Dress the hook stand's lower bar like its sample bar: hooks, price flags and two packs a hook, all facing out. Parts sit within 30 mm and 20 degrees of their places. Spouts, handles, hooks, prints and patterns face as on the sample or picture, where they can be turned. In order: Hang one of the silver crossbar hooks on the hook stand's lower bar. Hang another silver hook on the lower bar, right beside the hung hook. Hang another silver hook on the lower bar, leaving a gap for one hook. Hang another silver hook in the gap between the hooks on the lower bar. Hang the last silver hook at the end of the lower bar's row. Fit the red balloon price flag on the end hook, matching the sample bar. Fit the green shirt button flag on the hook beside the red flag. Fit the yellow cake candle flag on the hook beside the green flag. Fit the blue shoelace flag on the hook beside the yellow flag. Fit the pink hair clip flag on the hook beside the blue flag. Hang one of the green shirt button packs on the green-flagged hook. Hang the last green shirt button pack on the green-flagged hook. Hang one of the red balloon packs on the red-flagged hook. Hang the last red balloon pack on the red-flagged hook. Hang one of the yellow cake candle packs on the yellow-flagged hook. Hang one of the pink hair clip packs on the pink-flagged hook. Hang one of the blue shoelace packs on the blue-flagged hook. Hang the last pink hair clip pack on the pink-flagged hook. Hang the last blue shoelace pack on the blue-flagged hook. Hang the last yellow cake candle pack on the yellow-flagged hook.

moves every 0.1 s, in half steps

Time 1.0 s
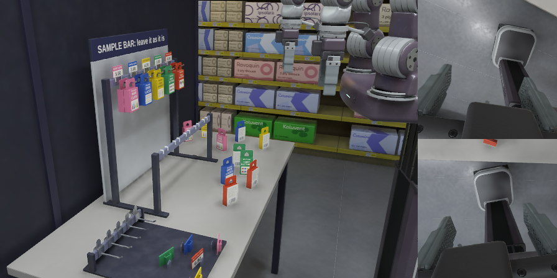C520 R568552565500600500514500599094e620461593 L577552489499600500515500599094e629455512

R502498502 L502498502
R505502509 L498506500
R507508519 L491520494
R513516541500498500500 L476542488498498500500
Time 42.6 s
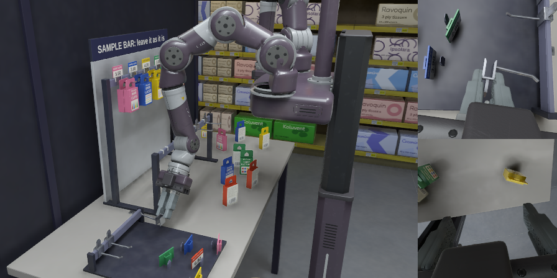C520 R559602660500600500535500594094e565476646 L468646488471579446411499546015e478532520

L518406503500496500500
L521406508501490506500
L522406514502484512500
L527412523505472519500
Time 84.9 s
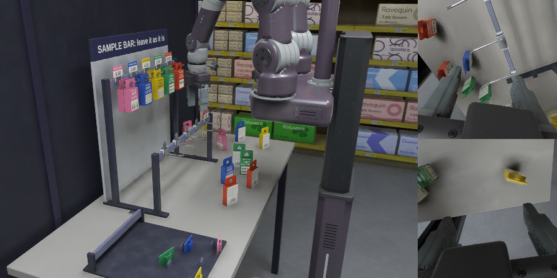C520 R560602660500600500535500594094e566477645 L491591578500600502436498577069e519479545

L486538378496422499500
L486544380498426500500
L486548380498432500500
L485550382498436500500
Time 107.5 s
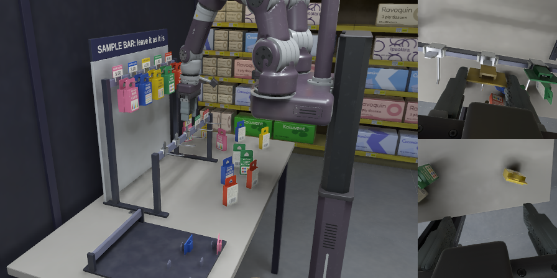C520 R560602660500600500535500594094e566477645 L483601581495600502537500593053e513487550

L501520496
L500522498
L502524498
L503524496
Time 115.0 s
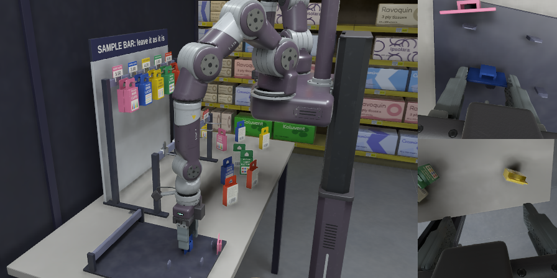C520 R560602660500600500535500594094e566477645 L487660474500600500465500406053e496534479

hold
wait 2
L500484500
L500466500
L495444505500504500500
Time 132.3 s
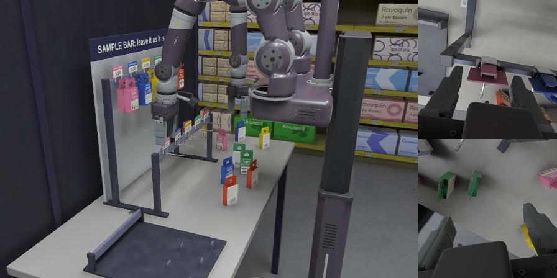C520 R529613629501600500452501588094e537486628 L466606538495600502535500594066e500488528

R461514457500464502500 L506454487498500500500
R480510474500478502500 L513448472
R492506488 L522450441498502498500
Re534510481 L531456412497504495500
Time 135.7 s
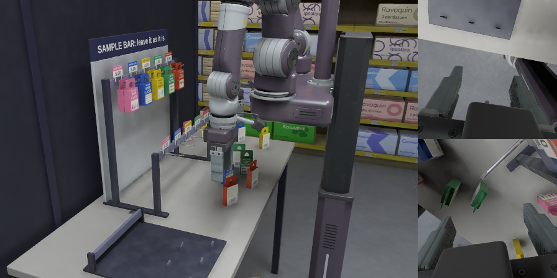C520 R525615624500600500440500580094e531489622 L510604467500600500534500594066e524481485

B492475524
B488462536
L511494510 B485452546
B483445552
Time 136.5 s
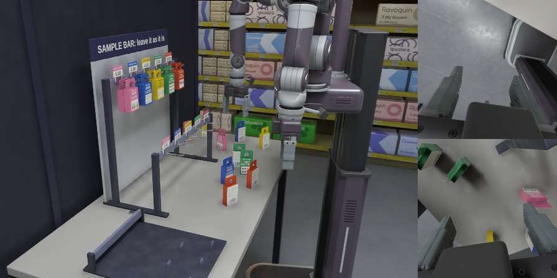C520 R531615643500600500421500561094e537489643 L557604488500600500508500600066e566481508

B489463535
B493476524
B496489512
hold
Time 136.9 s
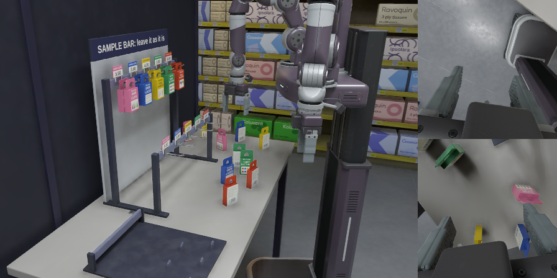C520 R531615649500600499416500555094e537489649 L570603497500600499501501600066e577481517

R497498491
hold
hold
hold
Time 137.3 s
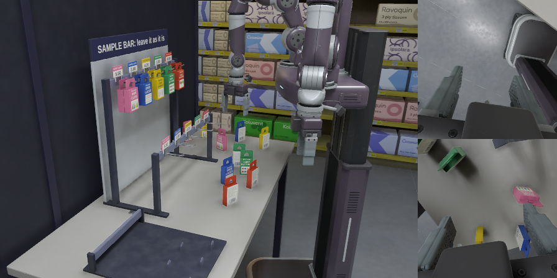C520 R531615647500600500416500555094e537489649 L569604495500600500501500600066e577481517

hold
hold
hold
R501506492500496500470
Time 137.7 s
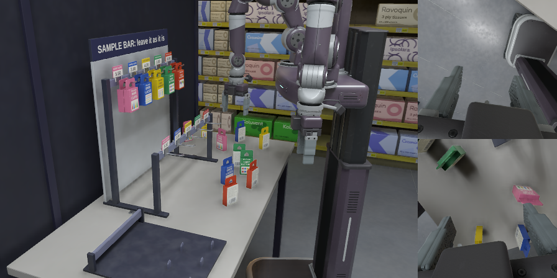C520 R531615648500600500416500555094e537489649 L569604495500600500501500600066e577481517

R503516484500490500500
R503528468500480500500e477528468
R506542454500470500500e469542452
R506558438500460500500e468558436
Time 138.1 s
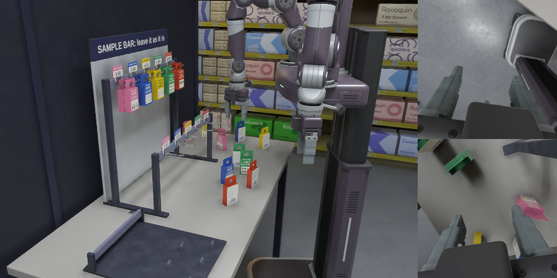C520 R531621641501600500409500542064e533495642 L570604495500600500501500600066e577481517

R506566428500454502500
R505560432500456502500
R507548446498464502500
R506534464498476500500
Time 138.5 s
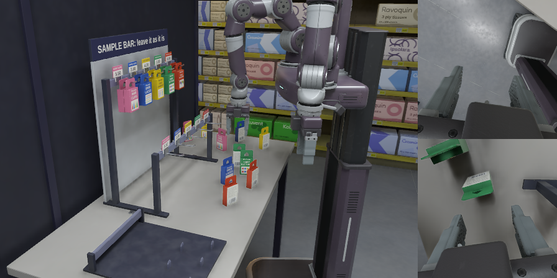C520 R533634627500600501401500512064e530508627 L569604495500600500501500600066e577481517

R504520478498486500500
R501508492
R502502498498498502500
hold
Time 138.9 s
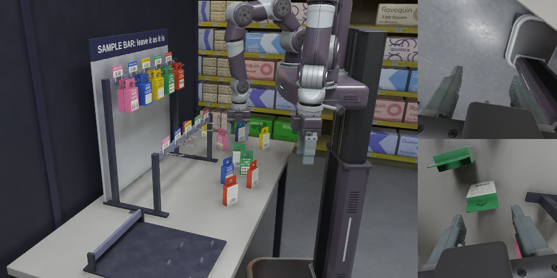C520 R533637624500600500400500506064e530511624 L569604495500600500501500600066e577481517

hold
R506508501
R510518500500500500497
R510530500
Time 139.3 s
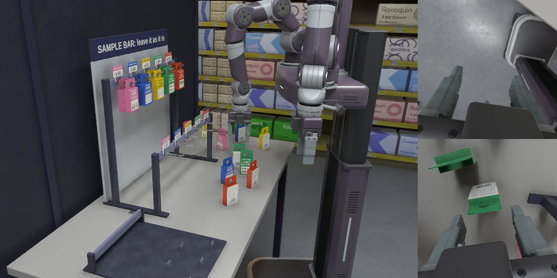C520 R534639624500600500400500506061e529513623 L569604495500600500501500600066e577481517

R508538501500500500497
R504542501
R502542500500500500497
R502534502
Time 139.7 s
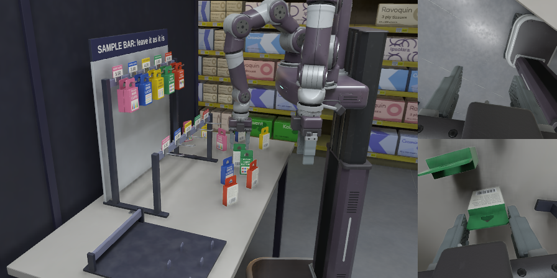C520 R535648624500600500400500506055e528522621 L569604495500600500501500600066e577481517

R502524502500500500497
R502512502
R502504502498500502497
hold
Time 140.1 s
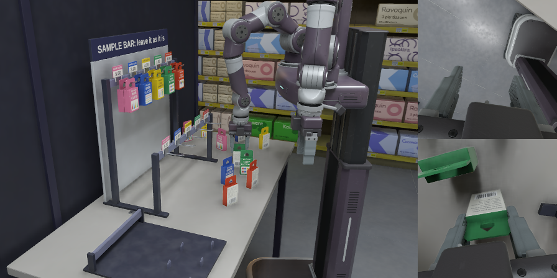C520 R535652624500600500400500506052e527526621 L569604495500600500501500600066e577481517

R500500502500500500500
R500500502500500500496
R502500502500500500508
hold
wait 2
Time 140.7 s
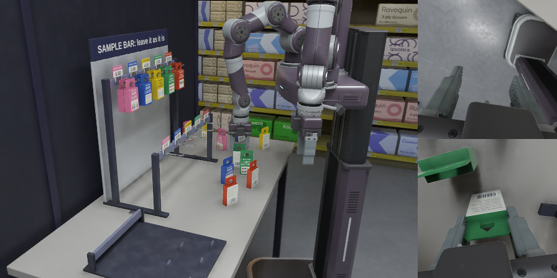C520 R535652624500600500400500506052e527526621 L569604495500600500501500600066e577481517

hold
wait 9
R500484502
R502466500
R512448500
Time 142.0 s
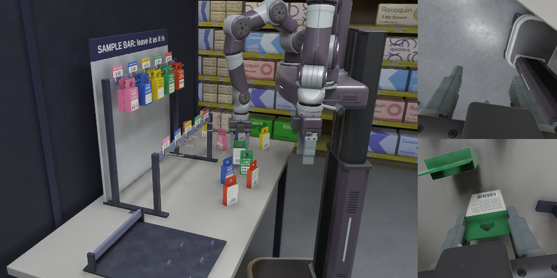C520 R535647624500600500400500506052e528522621 L569604495500600500501500600066e577481517

R524430500
R529406495500502500500
R524388488500506500500
R504382476500510500500
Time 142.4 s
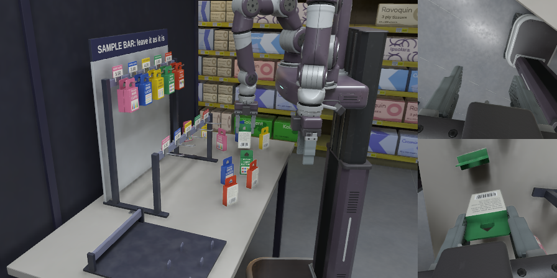C520 R540626622499600500400499509052e536502621 L569604495500600500501500600066e577481517

R483384469500512498500
R462388461500516498500e549400510 Le500500502
R446394457500522498500e545416512 Le499500504
R439406453500536500500
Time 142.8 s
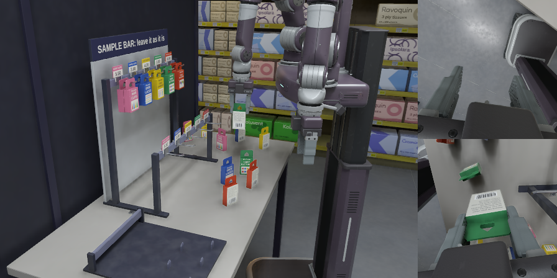C520 R531602612500600500403500523052e547480623 L569604495500600500501500600066e577481517

R437420451500552500500
R443448454500572500500
R452476460498588500500
R461504467498596502500
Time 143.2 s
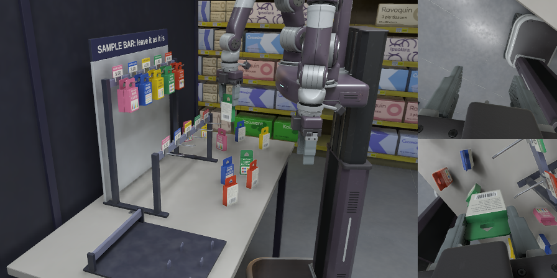C520 R520593603500600500431500572052e550476622 L570604495500600500501500600066e577481517

R470524475500598502500
R473532479500600502500
R475532482498598502500
R479530482498590502500
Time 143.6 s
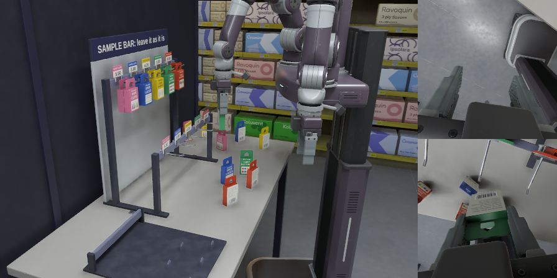C520 R514600597500600500498500600052e544482618 L569604495500600500501500600066e577481518

R482524485498578502500
R488516490498556500500
R493510495500534500500
R498504498500516502500
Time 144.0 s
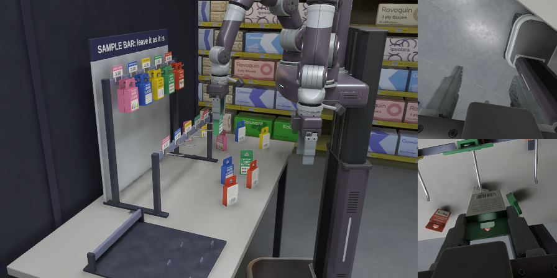C520 R512604595500600500534500594052e541487615 L569604495500600500501500600066e577481518

hold
hold
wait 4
R502496502
hold
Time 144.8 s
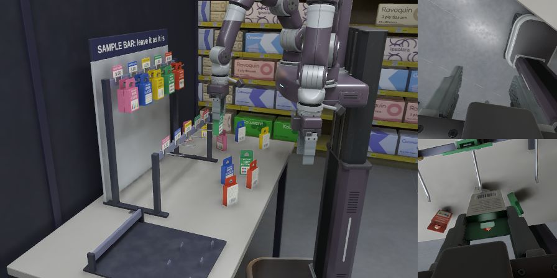C520 R512604595500600500535500594052e541487615 L569604495500600500501500600066e577481518

hold
hold
R502512502
R500528500
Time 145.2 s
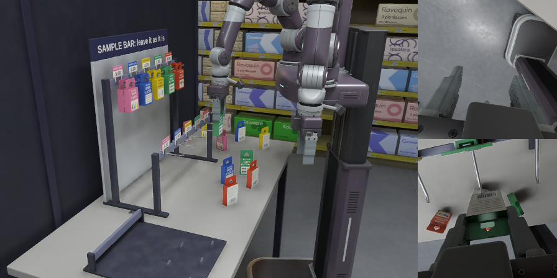C520 R512606595500600500535500594052e540487615 L569604495500600500501500600066e577481518

R500552498
R499568496500500500500
R496568497
R490554500
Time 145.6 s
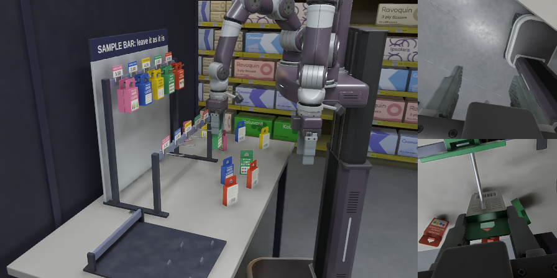C520 R511620594501600501535499594052e535498611 L569604495500600500501500600066e577481518

R481532507
R473514514
R469506515
R467504517
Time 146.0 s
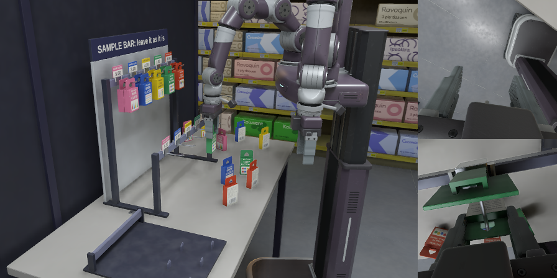C520 R504623596500600500535500594052e531504612 L569604495500600500501500600066e577481518

R463502518500502500500
R463502516
R471504513
R482508509
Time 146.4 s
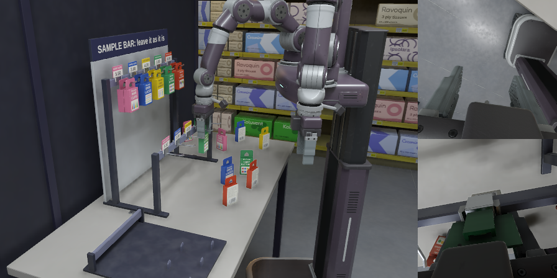C520 R497625599501600500535500594052e527507615 L569604495500600500501500600066e577481517

R493504507
hold
hold
hold
R504500503500500500514
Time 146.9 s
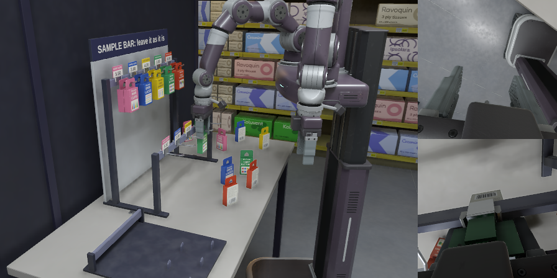C520 R496625599500600500535500594052e527508616 L569604495500600500501500600066e577481518

hold
hold
hold
R506496499
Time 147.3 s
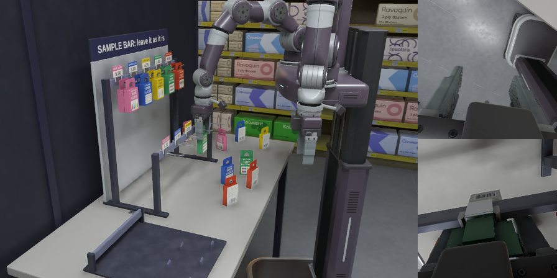C520 R496625599500600500535500594066e527508616 L569604495500600500501500600066e577481518

R517496495
R532496489
R547494484500504500500
R554496481500518500500
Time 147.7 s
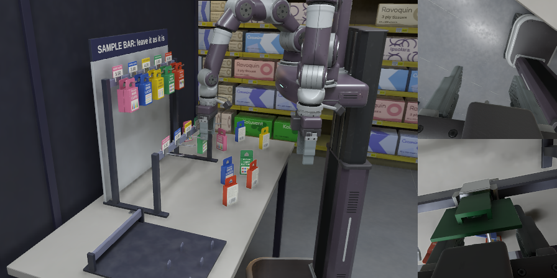C520 R503624597500600500537500593066e530505613 L569604495500600500501500600066e577481517

R552502480498538500500
R556508479498556500500
R565512474500572500500
R573514476500580500500
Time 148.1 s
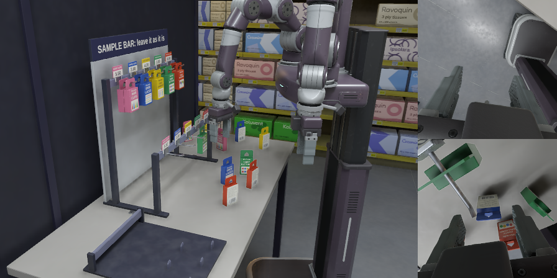C520 R515626591500600500570500572066e535504607 L569604495500600500501500600066e577481518

R576518484498584500500
R576522507498580498500
R573528537500574500500
R566532556500558500500
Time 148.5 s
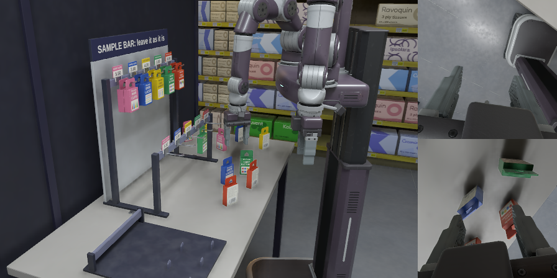C520 R531631593500600500598500520066e540506602 L570604495500600500501500600066e577481518

R559532559500538500500
R545526548500522500500
R529520533
R515512519
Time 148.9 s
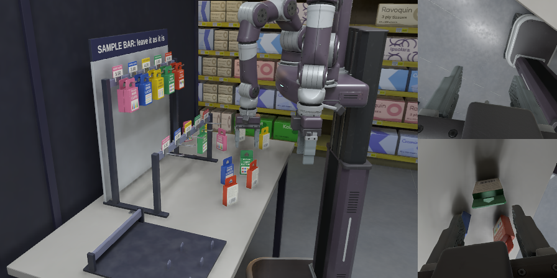C520 R541638603500600500600500501066e540511603 L569604495500600500501500600066e577481518

R507504509
hold
R502498502
hold
R502504502498502500500
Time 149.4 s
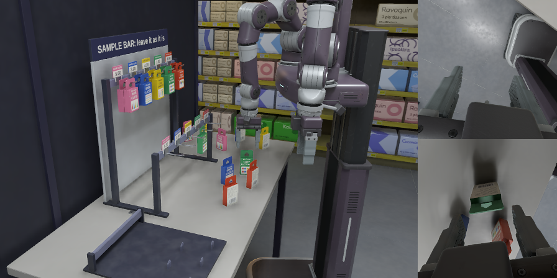C520 R541638604500600500600500501066e540511603 L569604495500600500501500600066e577481518

R500512502
R500522502500502500497
R500532502500502500496
R500540502500500500497e486540489 Le500500502
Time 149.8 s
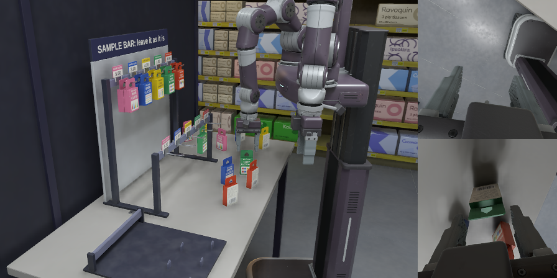C520 R541643604500600500600500499062e539516603 L569604495500600500501500600066e577481518

R500540502
R502534502500500500497
R502526502
R502516502498500500497
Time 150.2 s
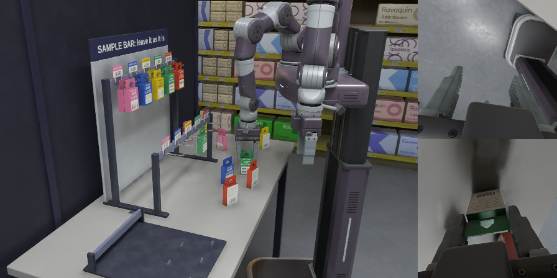C520 R541650604501600500600499499057e537524601 L569604495500600500501500600066e578481518

R500506500
R502500500500500502497
hold
R502498502500500500500
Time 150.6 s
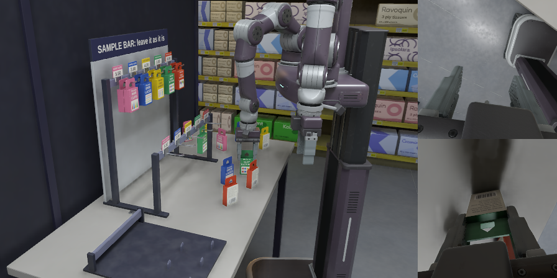C520 R541652604500600500600500499052e537525601 L569604495500600500501500600066e577481518

hold
hold
hold
R500486502
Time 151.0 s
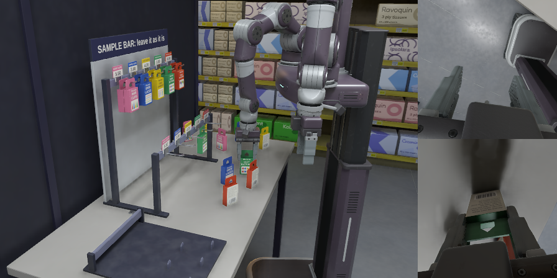C520 R541651604501600500600499499052e537525601 L569604495500600500501500600066e578481518

R498468500
R490446496
R481424495
R469406489
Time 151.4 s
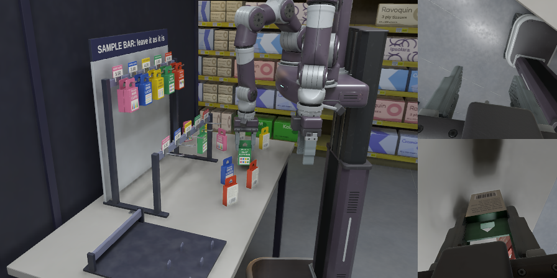C520 R538638603500600500600500499052e537514603 L569604495500600500501500600066e577481518

R460398485502496500500
R452410482502480500500
R447428479500460500500
R445452479500438500500
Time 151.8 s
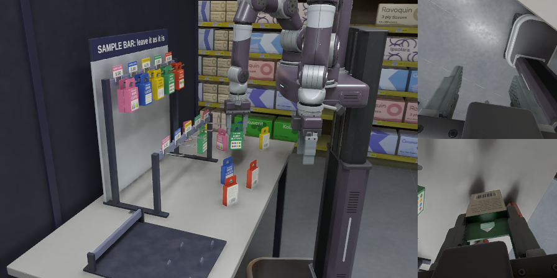C520 R528620598500600500598500520052e540496608 L570604495500600500501500600066e577481518

R445474479500420500500
R452496482500410500500
R462510486500410500500
R469512489500416500500
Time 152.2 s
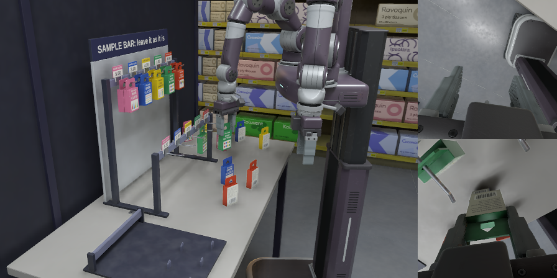C520 R518620594501600500565499576052e537497609 L569604495500600500501500600066e578481518

R475510492500428500500
R485508495500448502500
R492504497498470502500
R496500499498486500500
